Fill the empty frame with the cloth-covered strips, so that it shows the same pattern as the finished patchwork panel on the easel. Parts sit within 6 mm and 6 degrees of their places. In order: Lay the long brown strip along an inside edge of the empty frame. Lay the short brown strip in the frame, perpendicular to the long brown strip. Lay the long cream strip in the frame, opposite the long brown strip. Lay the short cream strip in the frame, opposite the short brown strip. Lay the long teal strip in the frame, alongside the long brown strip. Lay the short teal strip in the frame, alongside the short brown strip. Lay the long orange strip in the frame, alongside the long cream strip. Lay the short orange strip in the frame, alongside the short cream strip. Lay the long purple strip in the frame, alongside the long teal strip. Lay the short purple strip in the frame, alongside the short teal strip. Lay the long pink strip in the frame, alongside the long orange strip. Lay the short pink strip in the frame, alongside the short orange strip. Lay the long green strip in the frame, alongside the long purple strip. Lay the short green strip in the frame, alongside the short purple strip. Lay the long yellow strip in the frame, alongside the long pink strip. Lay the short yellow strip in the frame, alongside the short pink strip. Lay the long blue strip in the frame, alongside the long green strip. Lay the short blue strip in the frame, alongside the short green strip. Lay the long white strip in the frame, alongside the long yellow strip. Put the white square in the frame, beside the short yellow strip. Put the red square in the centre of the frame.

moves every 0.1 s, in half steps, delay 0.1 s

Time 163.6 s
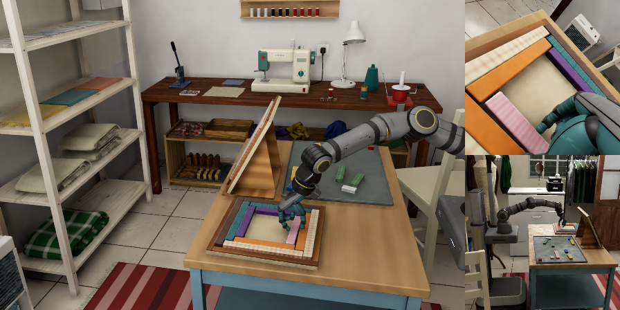C524 R541667501528596493408529526017t513519604i513560605m505537562e621601526

R494502500
Ri499499500
Ri499498500
hold
R487502501
R480500502500502500500
R477492505i500497499
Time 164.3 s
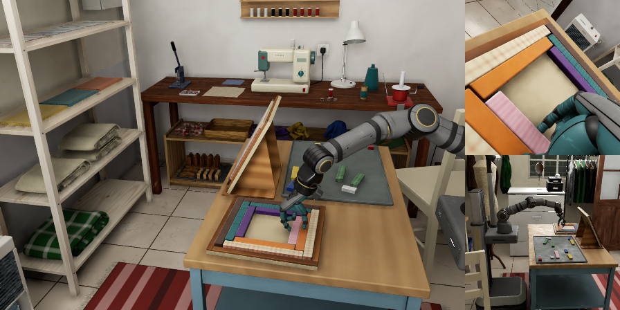C524 R541667501528596493408529526018t513519604i512561606m505537562e621601526

R480476505
R494462520501500501500i500500499
R510456543504498502500i500501500m500500501
R527460573508498503500
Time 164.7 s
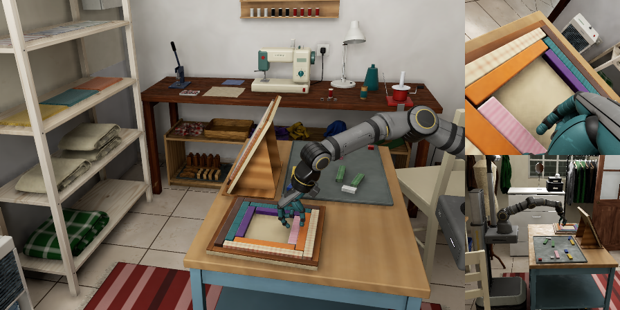C524 R540664502528596493408528527016t513519604i513559605m505537562e621601525

R540472599510496505500e577410565
R548482616511496503500e587412567
R552492626511496503500e591418563
R553498628511496503500e594424552
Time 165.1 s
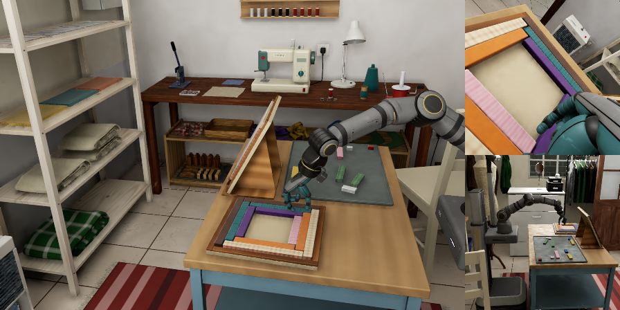C524 R546659515525597498407525527017t513519604i513560605m505537562e629592534

R555500629513498505500e595430543
R556502631513498505500
R556502631513496505500
R555502629511496503500
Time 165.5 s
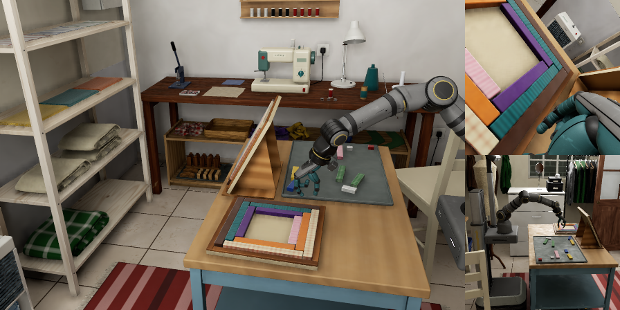C524 R556658536522597505406520527017t513519604i513560605m505537562e640585542

R553502631511496503500
R553502631511498503500
R553502631513498505500
R553502631513496505500e583466513
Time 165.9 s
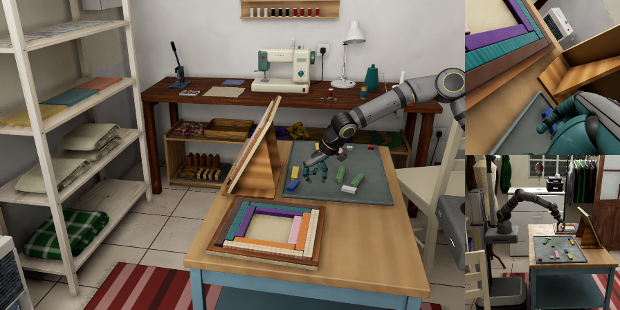C524 R566658557520597512405516526017t513519604i513560605m505537562e649580547

R555502629513496505500e581472517
R554500632513496505500
R556502631511498506500
R554502632511496506500
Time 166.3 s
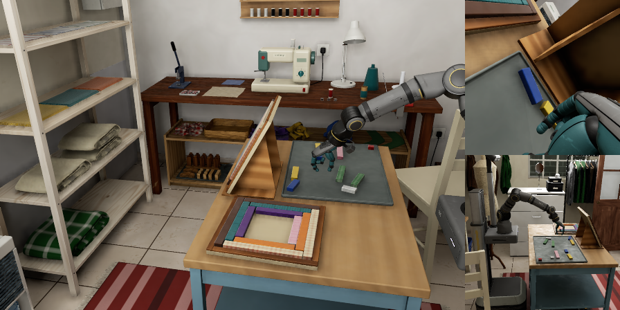C524 R575658578517597519404512525017t513519604i513560605m505537562e658579552

R554502632512496508500
R554502632514496506500
R556502631514498506500e574506527
R556504631513498505500
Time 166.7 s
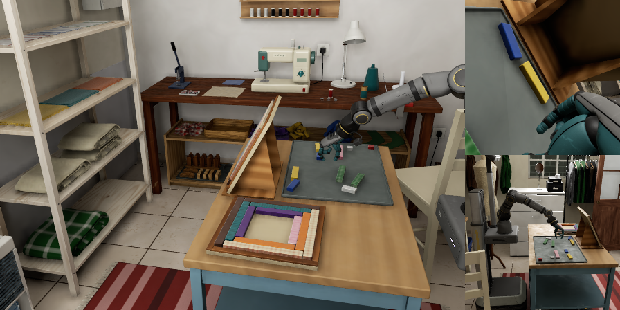C524 R586658602513595527403507523017t513519604i513560605m505537562e667581558

R557504632513498505500
R556506631511496506500
R556510631512496508500
R552516621512496508500
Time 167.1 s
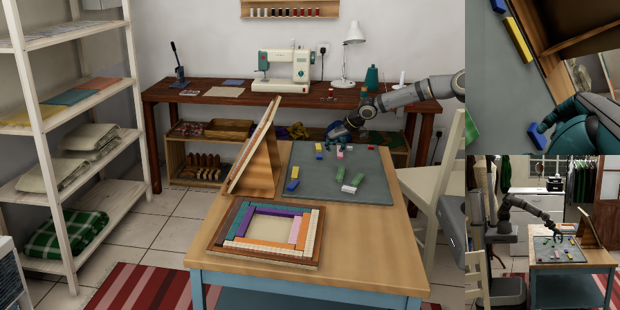C524 R595658620511594533403503522017t513519604i513560605m505537562e673586564

R545522608511498506500
R535526585510498505500
R522530559
R513528534
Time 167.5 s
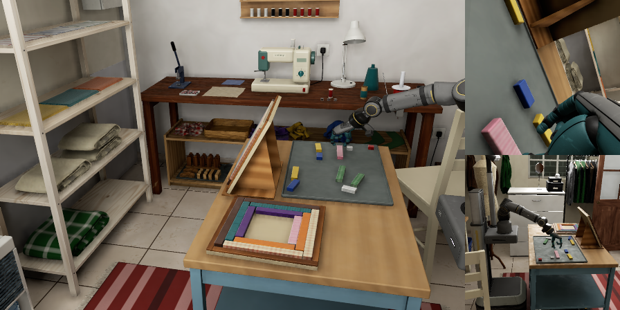C524 R603661638506592538402499520017t513519604i513560605m505537562e679595571

R505520517503500500500
hold
hold
hold
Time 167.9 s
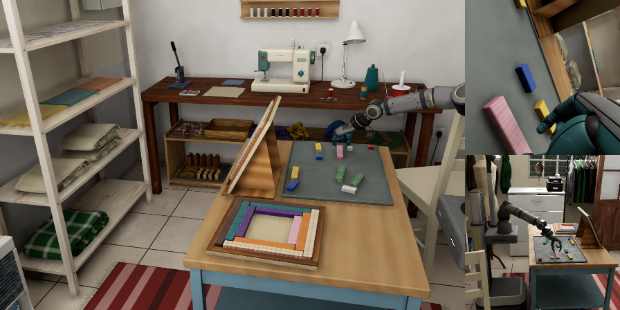C524 R605664642506591540402498520017t513519604i513560605m505537562e680598572

hold
hold
hold
R494504503
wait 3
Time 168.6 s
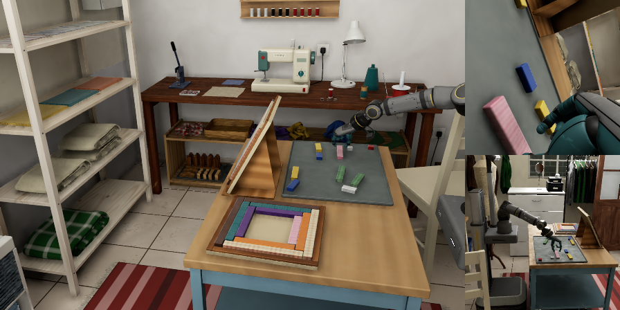C524 R605664642506591540402498520017t513519604i513560605m505537562e679598572

R496514501
R496526501
R493532501
R496534501
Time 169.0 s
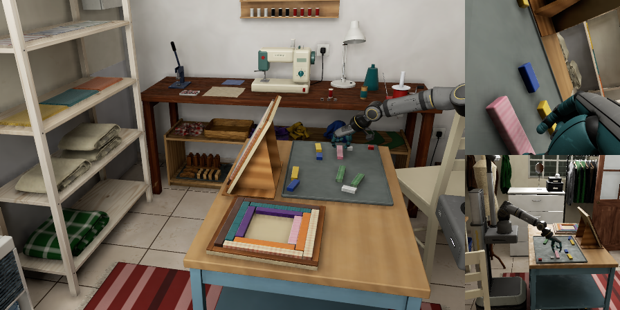C524 R604666642506591540402498520017t513519604i513560605m505537562e679599573

R497528503
R497524503
hold
hold
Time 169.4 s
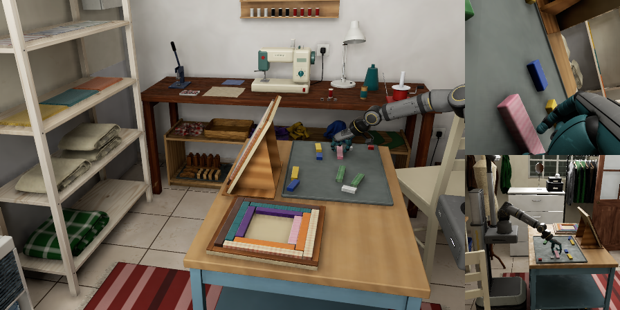C524 R604670642506591540402498520017t513519604i513560605m505537562e678600573

R496506501
Rt500502500i500498500e534492496
Rt500504500i500496500
hold
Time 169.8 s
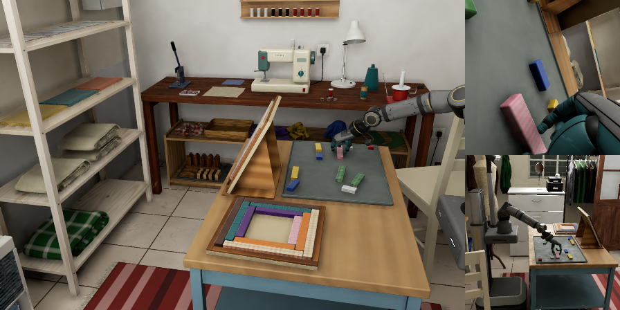C524 R604670642506591540402498520016t513520604i513560605m505537562e678601573

Rt500503500i500496500
Rt500503500i500496500
Ri500496500
Ri500497500
Rt500507498i501493498m500500498
Rt501512497i502488496m500500497
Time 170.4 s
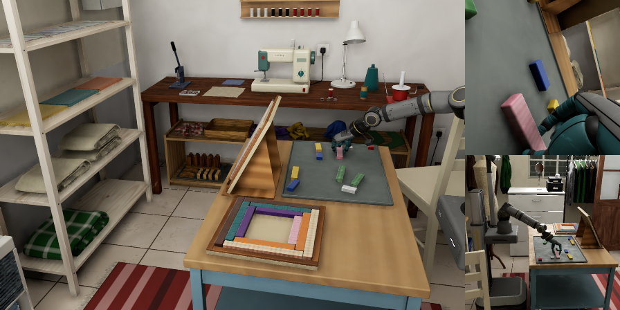C524 R604670642506591540402498520011t513523604i513556606m505537562e679601574

hold
R497502503t501513496i502487496m500500497
R497490503
R494476500m500500497
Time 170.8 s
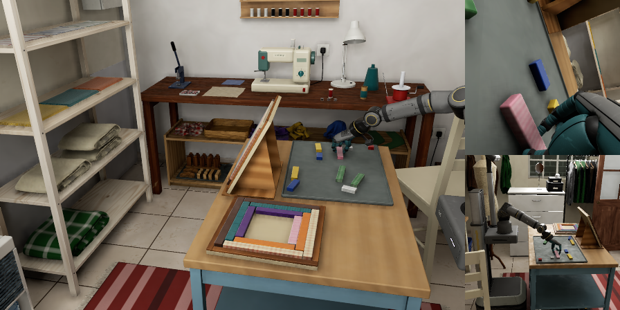C524 R604670642506591540402498520009t513524604i513554605m505537559e679601574

R488454487500494503500
R479442468500486503500
R463446436500478506500m500500498
R447458407500470506500
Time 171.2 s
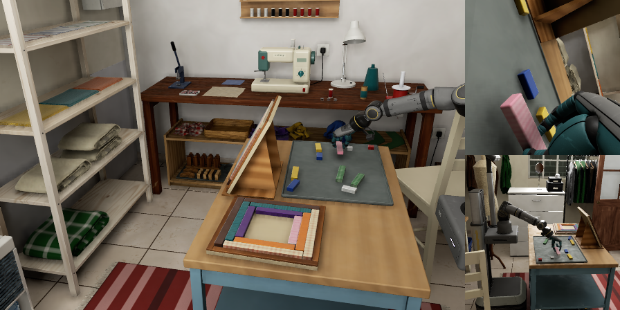C524 R603663639503591541401496516009t513524604i514554605m505537557e680599572

R436476387500466506500
R430488377498464507500m500500498
R428498373498462507500
R426502373498462507500
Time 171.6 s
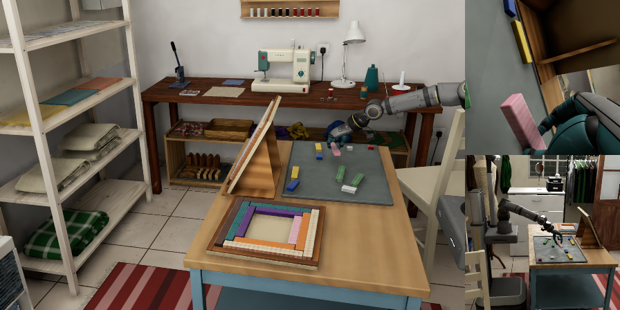C524 R593658621492591541400493497009t513524604i514554605m505537554e682594570

R426504370498462507500m500501499e524492494
R426504373497464508500
R427504371497464508500
R426504373497462508500
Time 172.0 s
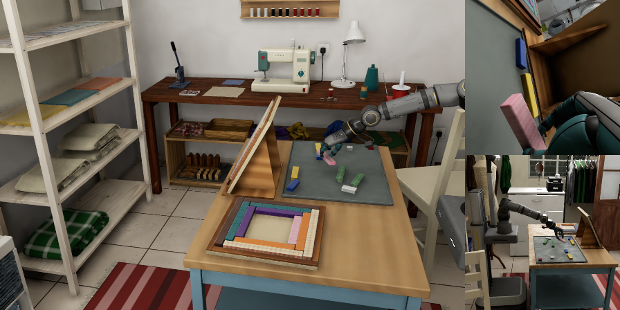C524 R581658600481591538403489477010t513524604i514554605m505538553e681593569

R426504373495462507500
R426504373495462507500
R426504373495462507500
R426502373495462507500
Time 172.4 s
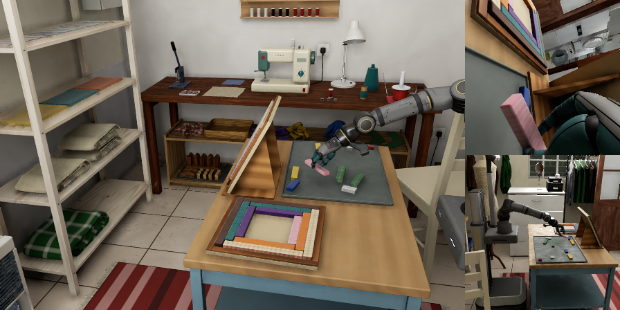C524 R567658577469590530412484455010t513524604i514554605m505538553e673596571

R427504374495464507500
R425502375494464508500
R424502374493462507500
R424502374493462507500
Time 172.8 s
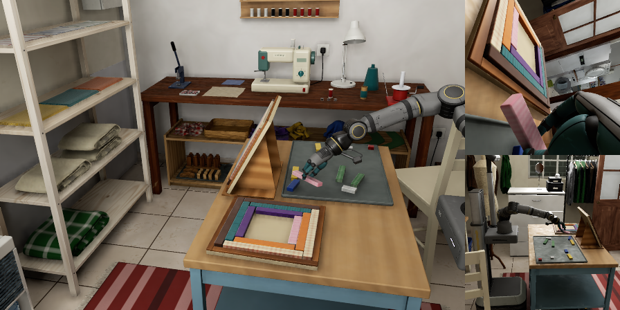C524 R557658558461590522422480441010t513524604i514554605m505538553e666600571

R424502374494462505500e449540498
R425502375494464505500e444540492
R424502374494464505500
R423502375493464507500
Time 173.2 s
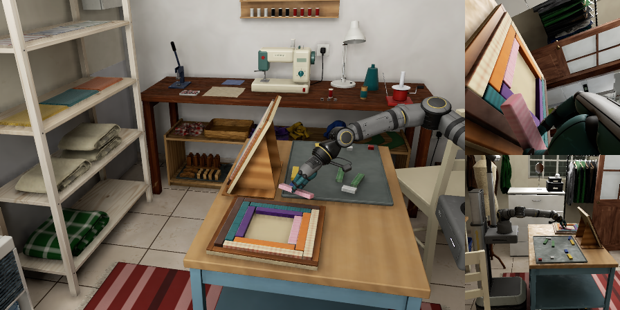C524 R545658538455589510437476426010t513524604i514554605m505538553e653609571

R423502375493464507500
R421502377493462507500t502513497
R420504375493464504500
R420506378493464504500
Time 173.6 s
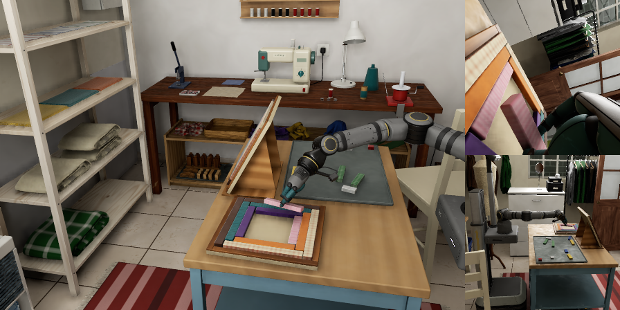C524 R533658517452588497454472416010t513524604i514554605m505538553e638620564

R425510390493468504500
R431516405496472504500
R446520430496480504500
R459524453497486503500
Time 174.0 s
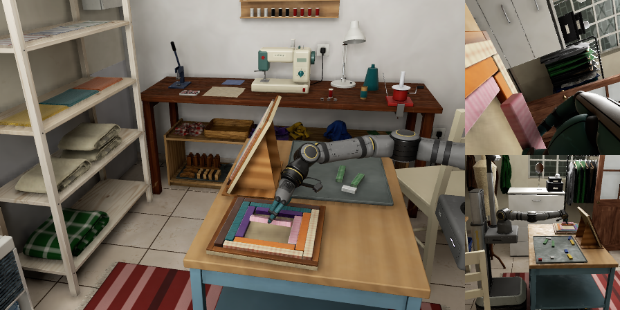C524 R523660498453587485470468410010t514524604i514554605m505538553e624628548

hold
R479510492
hold
hold
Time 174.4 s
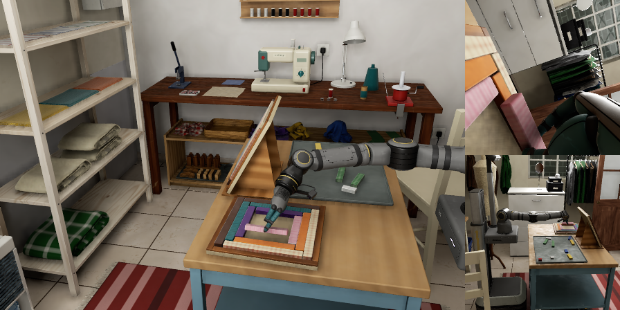C524 R520662494453586482475467409010t514524604i514554605m505538553e619631539

hold
R487502504
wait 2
R487508504
R490516504
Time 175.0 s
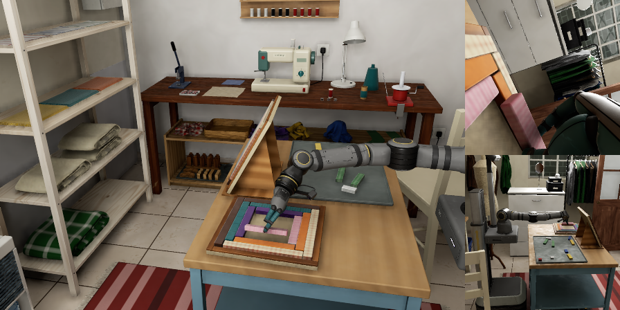C524 R520662494452586482475467409010t514524604i514554605m505538553e619631539

R490524504
R490526504
R487524504
R487522504t501510497i501491497
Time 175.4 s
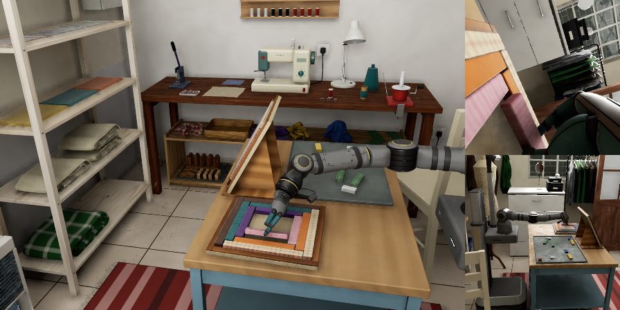C524 R520666494453586482475467409010t514524604i514554605m505538553e620632539

Rt500503499i500497499
R486508502t500499500i500501500
Rt500499500i500501500
Rt500498500i500501500
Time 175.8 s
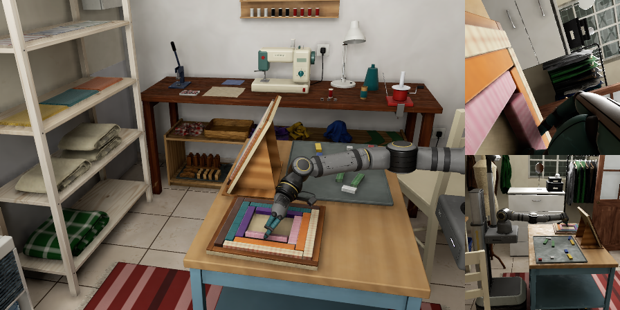C524 R520668494453586482475467409012t514523604i513557605m505538553e620634539

Rt500497500i500502500
Rt500496500
Rt500495500i500502500
Ri500501500
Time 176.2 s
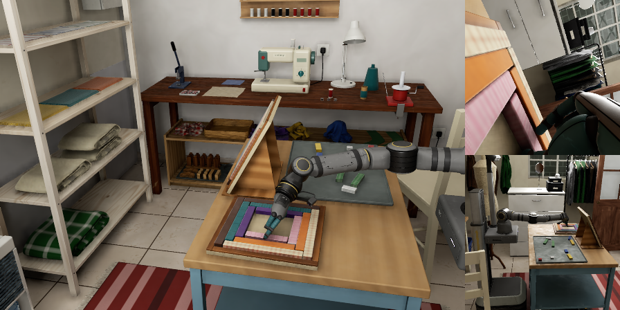C524 R520668494453586482475467409014t514522604i513559605m505538553e620633539

R486498502t500495501i501500500
R486496499i500499500
R483496491
R482498481
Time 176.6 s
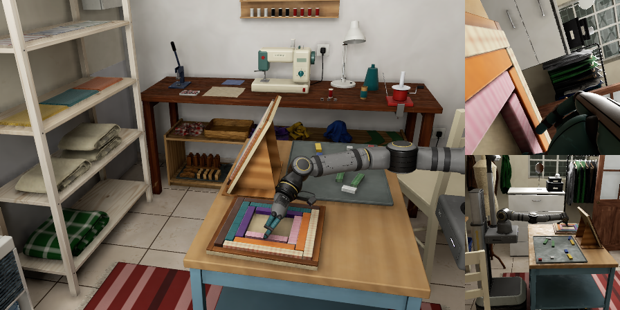C524 R520667493453586482475467409018t513518605i513558605m505538553e620633539

R481500479t501500500i500501500m500499503
R481500482t500501500m500500505
R482500489i500501500m500499505
hold
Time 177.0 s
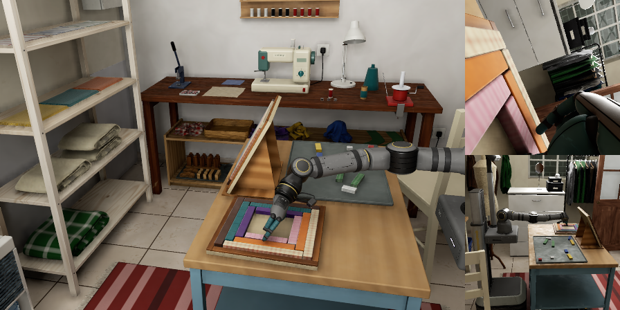C524 R519667490453586482475467409018t514518605i513559605m505537556e619633537

hold
hold
R488500508500498503500t499502499
R490496515
R492484518500500500500
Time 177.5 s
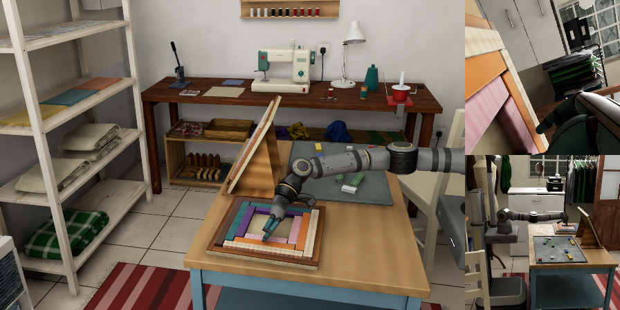C524 R519667490452586482475467409017t513518604i513559605m505537558e619633537

R495468518501504499500m500500501e523472555
R511456533502514496500t500499500m500500502
R530454556502526493500i500501500
R551464581502536487500m500500502
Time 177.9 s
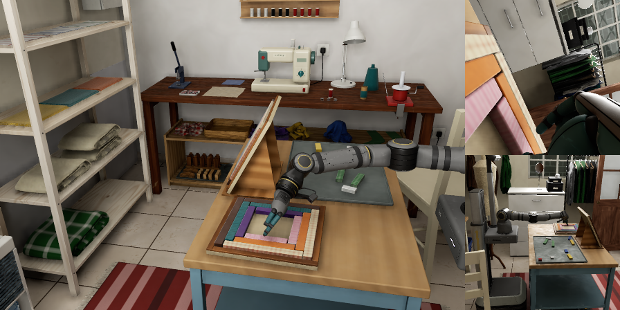C524 R520663493452586484473468409016t513519604i513559605m505537559e620631540

R566480594502542485500m500500502
R573494602501544483500i499500500
R575502605501544483500m500500502
R574504606498544483500m500500501
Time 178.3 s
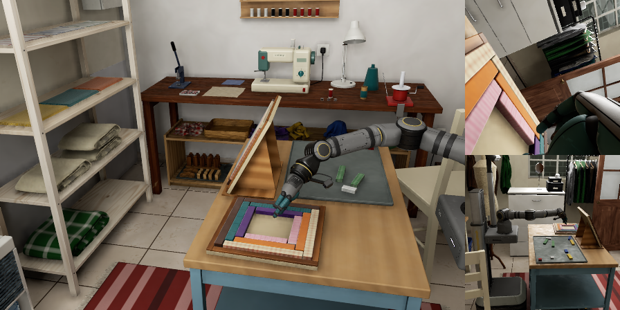C524 R530657507455589495452471417017t513519604i513560605m505536561e632619557

R574504606498546483500
R572504607496546481500
R572502607496546481500
R571502609495546483500
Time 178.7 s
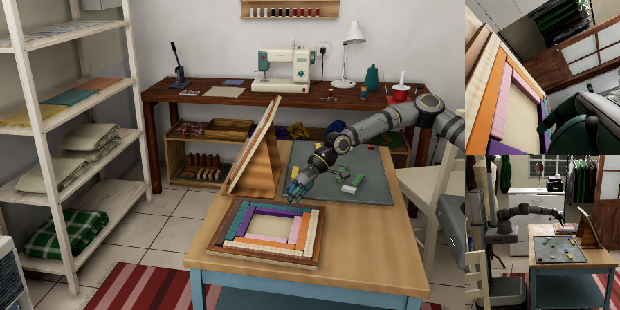C524 R544658524463593505430476432017t513518604i512561605m505536562e646603564

R570502607494546484500
R570502607495546486500e600420484
R570500607492546486500e598430482
R571502609492546486500e596438480
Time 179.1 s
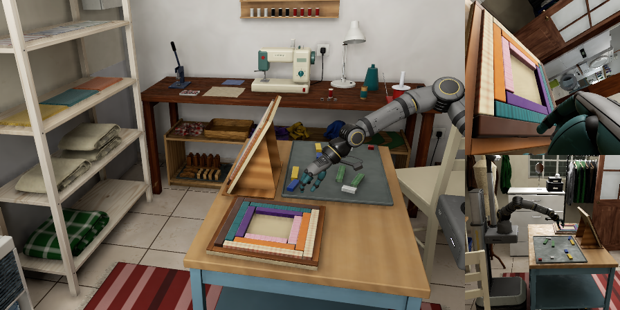C524 R556658541473596510414481454017t513518604i512561605m505536562e658591563

R569500610491546487500
R569502610491546487500
R569502610489546488500
R569504610489546488500
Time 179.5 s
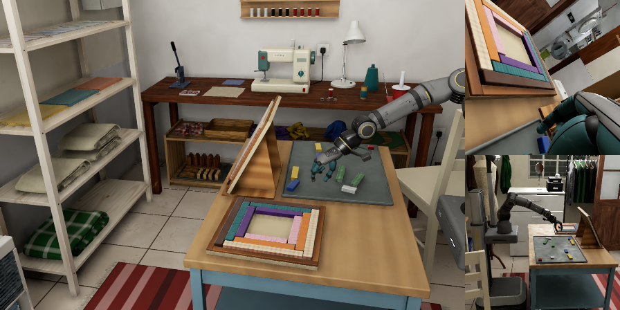C524 R571658561484598510403487481017t513518604i512561605m505536562e670583561

R571506609488546490500
R569508610488546490500
R569512610486546491500
R565518603488544492500
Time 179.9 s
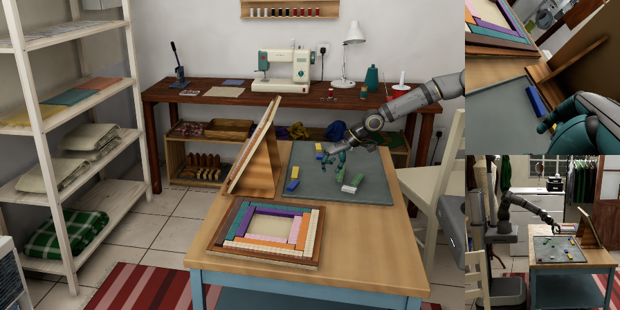C524 R582658576491599507400491504017t513518604i512561605m505536562e676581559

R559524590489540494500
R543528570490530495500
R527530546494522497500
R510524526
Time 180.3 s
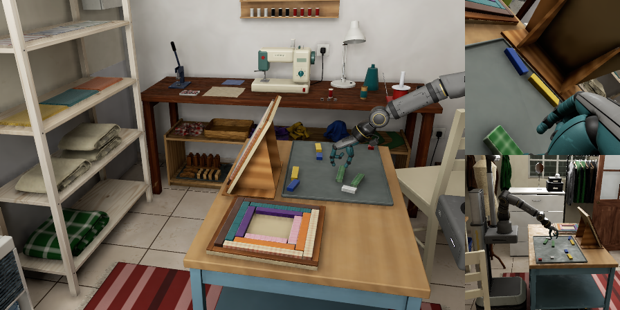C524 R593661590496600502404496527017t513518604i512561605m505536562e680581559

hold
hold
hold
hold
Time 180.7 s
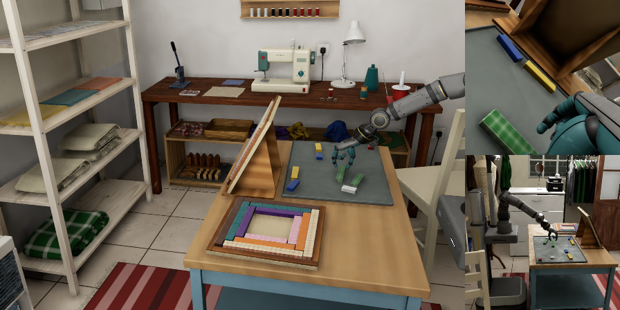C524 R595663593497600501405497532017t513518604i512561605m505536562e679581560

R494516503
R494528503499502499500
R494536503
R496536501
R496532501
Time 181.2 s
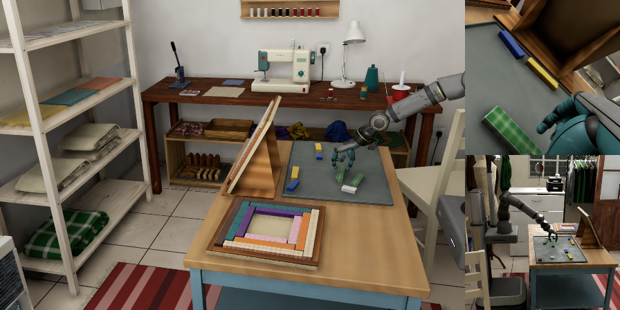C524 R595666594498600501405497533017t513518604i512561605m505536562e678582560

R496526501
hold
R496512501
hold
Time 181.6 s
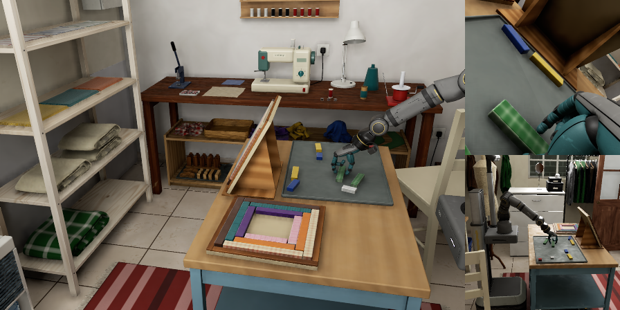C524 R595670594498600501406498533017t513518604i512561605m505536562e676583561

Rt500501500i500497500
Rt500504500i500495500
hold
Ri500495500
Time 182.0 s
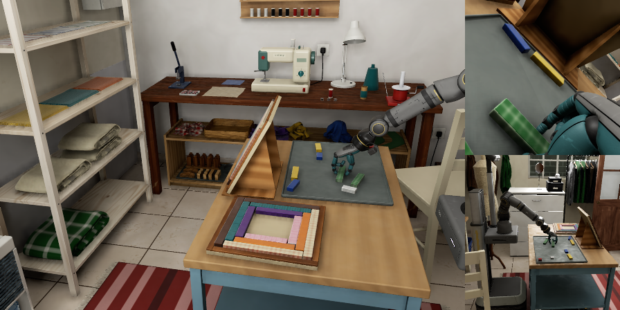C524 R595670593498600501406498533014t513520604i513558605m505536562e676583561

Rt500503501i500496500
Ri500499500
Rt500502500i501496499
Rt500507498i501491498m500500498
